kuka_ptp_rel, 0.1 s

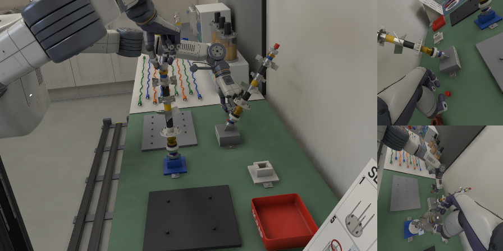R joints 116 31 -95 112 93 -58 35, 473 18 334, 0 0 -100, 63 77 0, 29, tips 15 25 124, 24 69 125, 6 69 125, -10 40 65, -21 39 59. L joints 74 33 -87 38 124 -64 -78, 688 282 42, 0 0 -100, -34 94 0, 9, tips 17 -30 107, 18 -64 108, 7 -43 74, -10 -40 66, -21 -39 59. Torso joints 653. Camera 491 -976 612, 3 90 -43, 99 -8 -9

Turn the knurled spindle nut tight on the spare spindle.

R: PTP_REL {A1 -3.30, A2 -0.52, A3 2.98, A4 -3.43, A5 6.05, A6 -2.23, A7 -14.39}
R: GRIP(32.3)
L: GRIP(8.9)
